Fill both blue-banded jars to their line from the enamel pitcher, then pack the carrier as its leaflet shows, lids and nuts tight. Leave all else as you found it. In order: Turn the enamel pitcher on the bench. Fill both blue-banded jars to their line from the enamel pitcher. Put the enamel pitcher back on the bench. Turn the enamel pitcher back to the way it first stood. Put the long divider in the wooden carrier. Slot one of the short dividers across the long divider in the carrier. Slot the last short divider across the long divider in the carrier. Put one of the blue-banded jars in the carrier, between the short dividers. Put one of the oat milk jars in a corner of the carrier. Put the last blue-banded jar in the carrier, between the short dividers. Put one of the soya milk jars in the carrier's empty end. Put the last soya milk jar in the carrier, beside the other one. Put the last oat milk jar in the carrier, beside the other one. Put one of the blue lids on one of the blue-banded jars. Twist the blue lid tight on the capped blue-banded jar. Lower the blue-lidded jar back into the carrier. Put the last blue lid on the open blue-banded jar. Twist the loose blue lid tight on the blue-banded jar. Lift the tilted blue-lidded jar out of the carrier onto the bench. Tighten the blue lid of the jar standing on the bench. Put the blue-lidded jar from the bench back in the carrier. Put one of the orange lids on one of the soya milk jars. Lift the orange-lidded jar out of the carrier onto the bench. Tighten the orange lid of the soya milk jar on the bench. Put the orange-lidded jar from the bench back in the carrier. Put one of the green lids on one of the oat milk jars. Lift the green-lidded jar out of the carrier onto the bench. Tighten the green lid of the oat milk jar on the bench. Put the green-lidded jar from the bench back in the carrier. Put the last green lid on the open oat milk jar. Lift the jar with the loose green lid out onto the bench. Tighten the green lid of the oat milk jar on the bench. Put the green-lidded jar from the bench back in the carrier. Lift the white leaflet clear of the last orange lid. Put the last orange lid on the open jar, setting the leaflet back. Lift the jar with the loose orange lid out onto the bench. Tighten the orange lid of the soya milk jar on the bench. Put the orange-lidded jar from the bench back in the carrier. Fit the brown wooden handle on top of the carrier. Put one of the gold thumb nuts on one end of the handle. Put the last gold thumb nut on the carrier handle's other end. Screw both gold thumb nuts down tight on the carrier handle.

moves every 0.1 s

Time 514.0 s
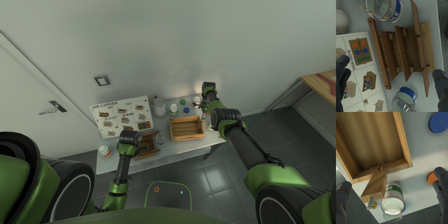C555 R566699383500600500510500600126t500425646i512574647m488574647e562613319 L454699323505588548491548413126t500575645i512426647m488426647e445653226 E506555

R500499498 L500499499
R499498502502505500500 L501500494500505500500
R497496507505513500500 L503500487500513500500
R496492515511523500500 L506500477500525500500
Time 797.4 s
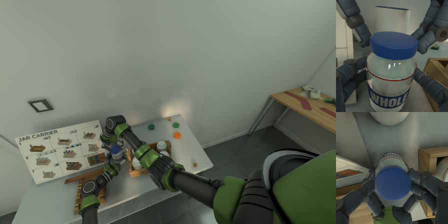C541 R417670360502600500598498518048t500467644i512532646m488534646e497629307 L418684359492521598600500508063t500538644i512458647m488458647e444661226 E480541

R501497499
R501497499500501501500
R501498499500508501500
R501498499500516501500
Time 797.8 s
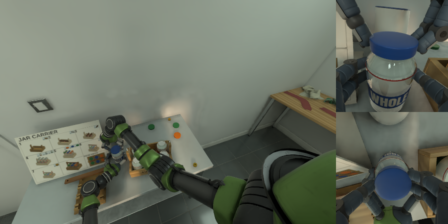C541 R417670360503600500599497516048t500467644i512532646m488534646e497630307 L418684359492521598600500508063t500538644i512458647m488458647e444661226 E480541

R501498499500522501500
R501498500500524501500
R501499500500525501500
R501499500500525501500t500526492i500480495m500476495
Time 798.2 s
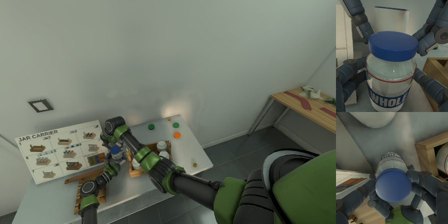C541 R417670361502600499600498491046t500468644i512528646m488535646e498632304 L418684358493520598600500507063t500538644i512457647m488458647e444661226 E480541

R501499498500518501500t500509498i500495499m500491499
Rt500498500i500504501m500501500
R500500497t500497501i500506501m500501500
Rt500496500i500506500m500502499
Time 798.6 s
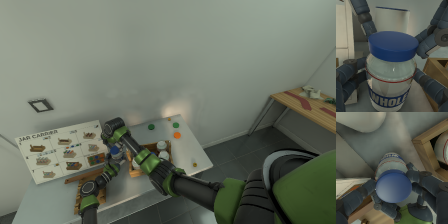C541 R417670361501600499597499476051t500466644i512532646m488537647e498633303 L418684358493520598600500508063t500538644i512457647m488458647e444661226 E480541

Rt500496500i500505500m500503500
Rt500495500i500506500m500503500
Rt500496501i500505500m500501500
Ri500503500
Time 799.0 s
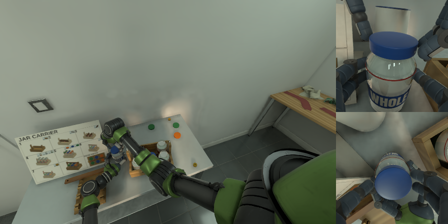C541 R417670361501600499597499476061t500461645i512538646m488540647e498633303 L418684359492521598600500508063t500538644i512457647m488458647e444661226 E480541

hold
R502499499500498500500
R502498499500483500500
R502498499500467500500
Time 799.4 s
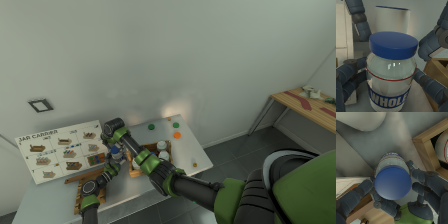C541 R417670361502600499598498480062t500460645i512539646m488539646e498633303 L418684359492521598600500508063t500538644i512457647m488458647e444661226 E480541

R501498499500454500500
R501499499500452500500t500504500i500496500m500496500
R501498499500465500500t500512500i500488500m500488500
Rt500512500i500488500m500488500
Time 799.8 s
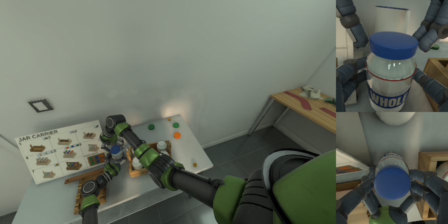C541 R417670360502600501595498531054t500464645i512536646m488535647e496628308 L418684359492521598600500508063t500538644i512457647m488458647e444661226 E480541

Rt500505500i500488500m500492500
Rt500507498i500496499m500495499
R501499499t500522493i500487496m500485496
Rt500535487i500477493m500475493
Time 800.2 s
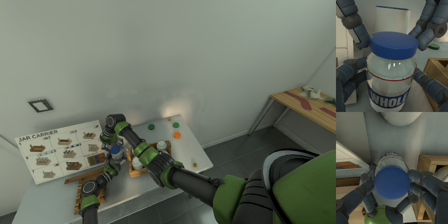C541 R417670360502600500593498535051t500465645i512532647m488533647e496627309 L418684359492521597600500509063t500538644i512458647m488458647e444661226 E480541

Rt500536486i500474492m500472491
Rt500535486i500472492m500471491
hold
R502498499500501500500
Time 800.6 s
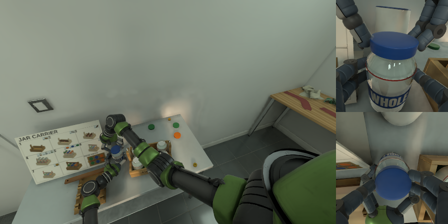C541 R417670360502600500594498535049t500467644i512532646m488534647e496627309 L418684359491521597600500509063t500538644i512458647m488458647e444661226 E480541

R502498499500507500500
R502499499500515500500
R502499500500521501500
R501499500500524501500
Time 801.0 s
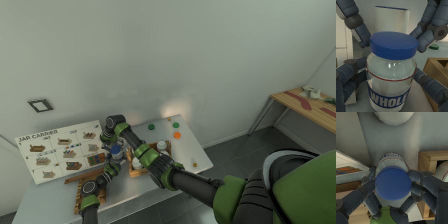C541 R417670360502600500597498522048t500468644i512532646m488534647e497629307 L418684359493521598600500508063t500538644i512458647m488458647e444661226 E480541

R501499499500525501500 Lt500466491i500532492m500532492
R500499498500524501500t500534487i500476492m500470490
R501499498500518501500
Ri500479494m500468490
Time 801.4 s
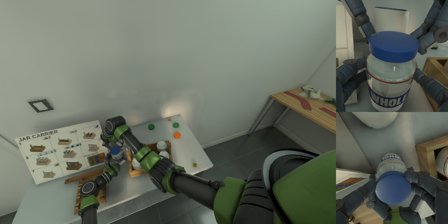C541 R417670361502600500600498497044t500469644i512527645m488535647e498632305 L418683358493520598600500507063t500538644i512458646m488458647e444661226 E480541

R500500497
hold
hold
Rt500524492i500486496m500475493
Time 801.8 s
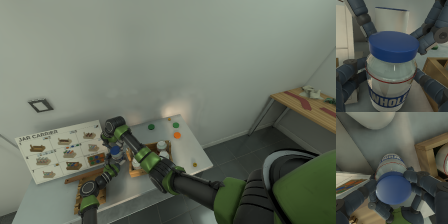C541 R417670362502600500600498494044t500470644i512526645m488535647e498632305 L418683358493520598600500507063t500538644i512458646m488458647e444661226 E480541

Rt500509498i500495499m500491499
Rt500499500i500501500m500501500
Rt500498500i500502500m500502500
Rt500497500i500503500m500502500
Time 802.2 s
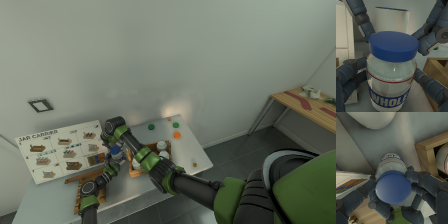C541 R417670361502600500600498494049t500467644i512529645m488537647e498632305 L418684358493520598600500508063t500538644i512458646m488458647e444661226 E480541

Rt500497500i500503500m500503500
Rt500494501i500508501m500504500
Rt500494501i500509501m500502500
Rt500496501i500508501m500499500
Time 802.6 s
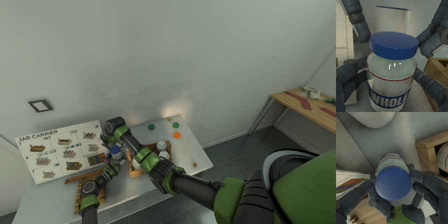C541 R417670361501600500600499493061t500461645i512537646m488540647e498632304 L418684359492521598600500508063t500539644i512458646m488458646e444661226 E480541

Ri500503500m500499500
R502499499500498500500i500499500
R502498499500489500500
R502498499500479500500t500504500i500496500m500496500
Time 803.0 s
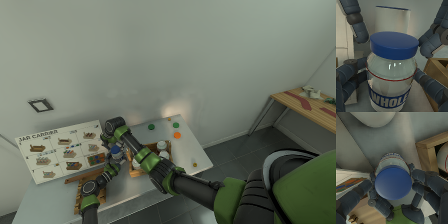C541 R417670360502600500600498496063t500459645i512539647m488539647e498632304 L418684359492521598600500508063t500539644i512458646m488458646e444661226 E480541

R501498500500480500500t500512500i500488500m500488500
Rt500512500i500488500m500488500
Rt500512500i500488500m500497500
Rt500507499i500496499m500494499
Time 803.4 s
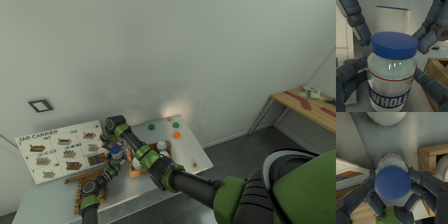C541 R417670361502600500599498514051t500466646i512533647m488535647e497630306 L418684359492521598600500508063t500539645i512458646m488458646e444661226 E480541

R501499499t500520494i500486496m500483496
Rt500532487i500475492m500472492
Rt500535485i500472491m500470491
hold
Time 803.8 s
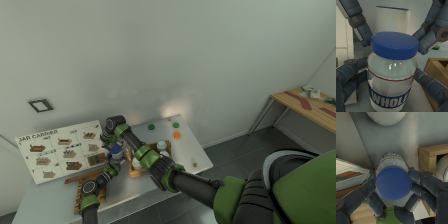C541 R417670361502600500599498514048t500468645i512532647m488535647e497630306 L418684359492521598600500508063t500539645i512459646m488459646e444661226 E480541

Rt500533487m500470491
R501497499500501501500
R501498499500508501500
R501498499500516501500
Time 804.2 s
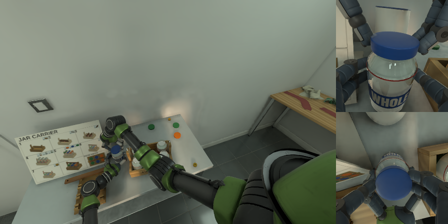C541 R417670360502600500599498511048t500469645i512532647m488535647e497630306 L418684359492521598600500508063t500539645i512459646m488459646e444661226 E480541

R501499499500521500500
R501499499500524501500
R501499499500526501500
R501499499500525501500
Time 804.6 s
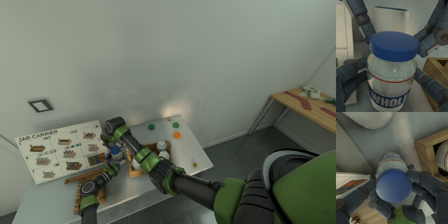C541 R417670361502600499599498486046t500469645i512529646m488535647e498633304 L418684358493520598600500507063t500539645i512458646m488459646e444661226 E480541

R500499498500518500500i500477493m500468490
hold
Ri500480494m500467490
hold
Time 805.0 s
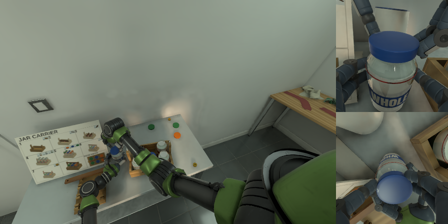C541 R417670362502600500596498472044t500470644i512527645m488536647e498633303 L418683358493520598600499507063t500539644i512458646m488459646e444661226 E480541

hold
R500499497499500501500
R500499497499498501500t500523492i500486496m500474493 Lt500473494i500524496m500524495
R500499497499497500500t500508498i500495499m500491499 Lt500491499i500508499m500508499
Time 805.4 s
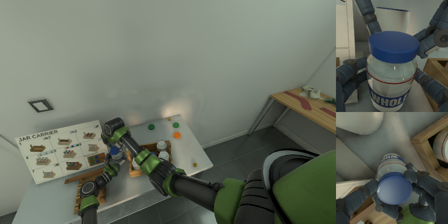C541 R417670362501600499596499472043t500471644i512526645m488536647e498633303 L418683358492520598600499508063t500539645i512458646m488458646e444661226 E480541

R500498497500498500500t500499500i500501500m500501500 Lt500501500i500499500m500499500
Rt500498500i500502500m500502500 Lt500502500i500499500m500498500
R500499497t500498500i500503500m500503500 Lt500504500i500498500m500498500
Rt500497500i500503500m500503500 Lt500504500i500497500m500497500
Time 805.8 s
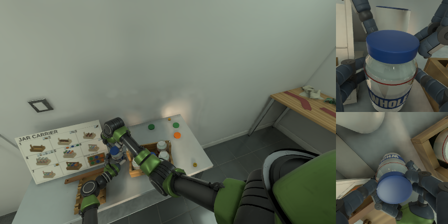C541 R417670361501600499597498474049t500468644i512529646m488539647e498633303 L418684359492520598600500508069t500541645i512455646m488455646e444661226 E480541

Rt500492501i500510501m500505500 Lt500509501i500493501m500493501
Ri500511501m500503500 Li500495501m500495501
Ri500510501m500499500 Li500499500m500498500
Ri500504500m500497500 Li500501500
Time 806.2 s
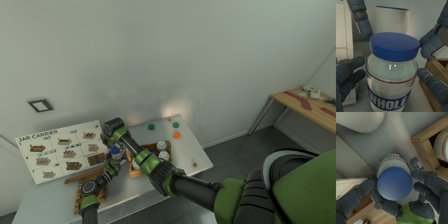C541 R417670361501600499597498474064t500460645i512540647m488542647e498633303 L418684359492521598600500508082t500549645i512450647m488450647e444661226 E480541

Rt500505500i500496500m500496500 L501499498t500503500i500499500m500499500
Rt500512500i500488500m500489500 L502497489
Rt500512500i500488500m500488500 L503495479
Rt500512500i500488500m500501500 L503492467
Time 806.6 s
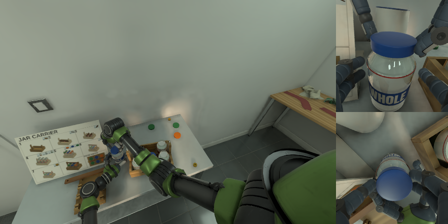C541 R417670361501600499597498474051t500467646i512534647m488537647e498633303 L418683356492521597600500508085t500552646i512449647m488449647e445661223 E480541

Rt500506499i500496499m500495499 L504491461
Rt500519494i500486496m500483496 L504491462
Rt500530487i500475492m500471492 L504492468
Rt500533485i500472491m500469491 L503495480
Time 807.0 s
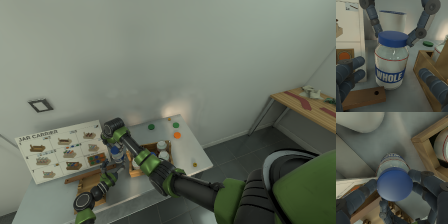C541 R417670361502600499597498474048t500470645i512533646m488537647e498633303 L419681344492521597600500508086t500552646i512449647m488449647e451660214 E480541

Rt500533485i500471491m500468491 L502497490
Rt500532486
Rt500532487
hold
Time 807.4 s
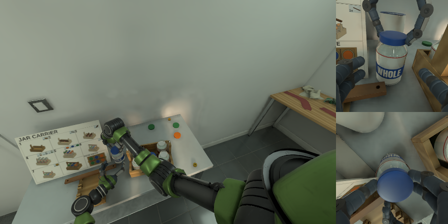C541 R417670361502600499597498474047t500471644i512533646m488537647e498633303 L420680341492521598600500508086t500552645i512449647m488449647e452660212 E480541

hold
hold
R502496499
hold
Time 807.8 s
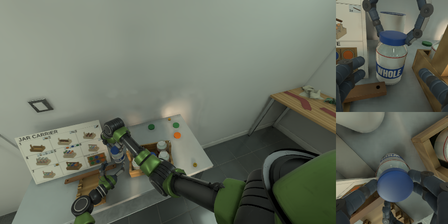C541 R417670361501600499597498474047t500471644i512533646m488537647e498633303 L420680341492521598600500508086t500552646i512449647m488449647e452660212 E480541

R502496499
hold
hold
R501488499
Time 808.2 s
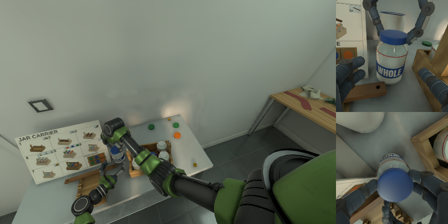C541 R417670361501600499597498474047t500471644i512533646m488537647e498633303 L420680341492521598600500508086t500552646i512449647m488449647e452660212 E480541

R502478499
R506467501499500501500
R513461503497499503500
R523453509497499506500
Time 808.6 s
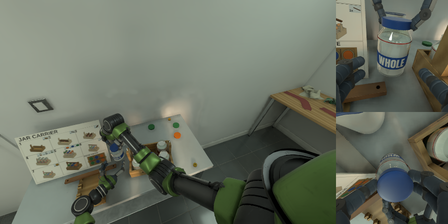C541 R419661361500600498597499474047t500471644i512533646m488537647e498632304 L420680341492521598600500508086t500552645i512449647m488449647e452660212 E480541

R532447515499498508500
R539446523504496507500
R543450530509495504500
R548455531511495501500
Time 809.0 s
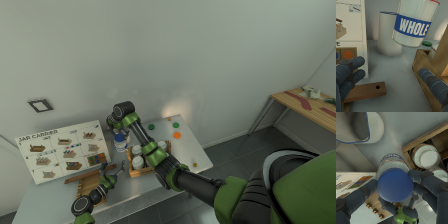C541 R430644368492600501597508478047t500471644i512533646m488537647e503633309 L420680341492521598600500508086t500552646i512449647m488449647e452660212 E480541

R553461527510497498500
R560470515505500497500
R565479502500503495500
R567491487495506495500
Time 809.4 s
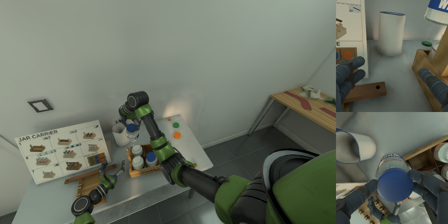C541 R449633375494599509598507480047t500471644i512533646m488537647e510634313 L420680341492521598600500508086t500552646i512449647m488449647e452660212 E480541

R564500478492507494500
R552510477491506495500
R537517482493504496500
R521525489495502497500
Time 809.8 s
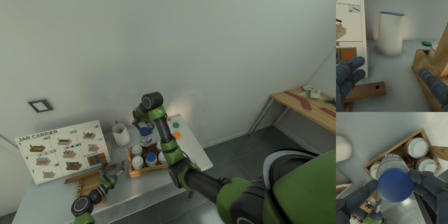C541 R468636369500600501596500473047t500471644i512533646m488537647e517640311 L419680341492521598600500508086t500552646i512449647m488449647e452660212 E480541

R509531494
R503532497
R501528499
R501517499
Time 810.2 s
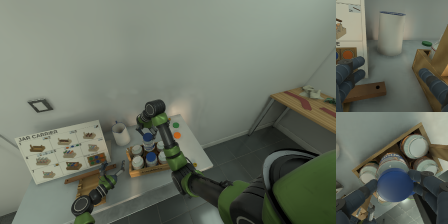C541 R470647368502600499596498473047t500471644i512533646m488537647e521644306 L419680341492521598600500508086t500552645i512449647m488449647e452660212 E480541

R501507499
hold
hold
hold
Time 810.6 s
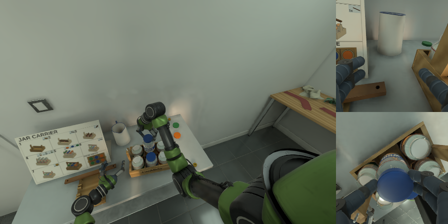C541 R470649368502600499596498473047t500471644i512533646m488537647e522645305 L419680341492521598600500508086t500552646i512449647m488449647e452660212 E480541

hold
hold
R500499498
hold
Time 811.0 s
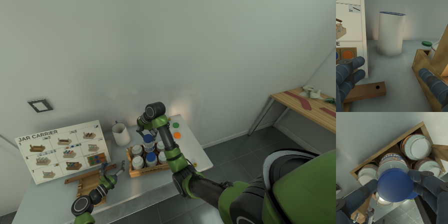C541 R470649368502600499596498473047t500471644i512533646m488537647e522645305 L419680341492521598600500508086t500552646i512449647m488449647e452660212 E480541

hold
R500498499
hold
hold
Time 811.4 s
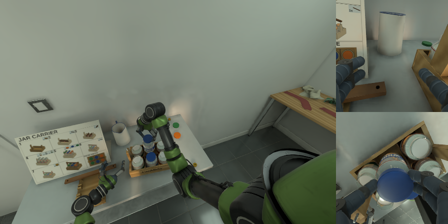C541 R470649368502600499596498473047t500471644i512533646m488537647e522645304 L419680341492521598600500508086t500552646i512449647m488449647e452660212 E480541

R500502502499500500500
R500506504498500500500
R500509505
R500510503498501500500
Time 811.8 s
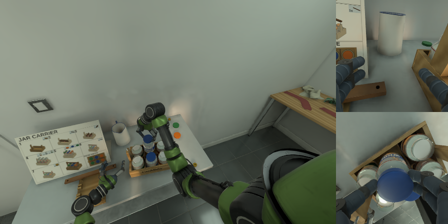C541 R470651369502600497596497473047t500471644i512533646m488537647e522645305 L419680341492521598600500508086t500552646i512449647m488449647e452660212 E480541

R500511501
R501511499
R501507499
hold
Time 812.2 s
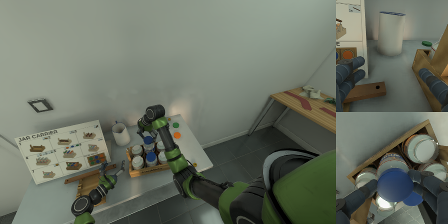C541 R469656369502600496596497472047t500471644i512533646m488537647e523646304 L419680341492521598600500508086t500552646i512449647m488449647e452660212 E480541

hold
hold
R500508499
R500519499
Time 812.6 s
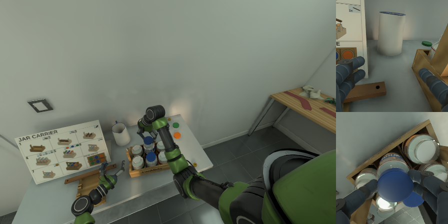C541 R469656369502600496596497472047t500471644i512533646m488537647e523646304 L419680341492521598600500508086t500552646i512449647m488449647e452660212 E480541

R501527498
R501528499
R501523499
R500518499t500524492i500478494m500475494
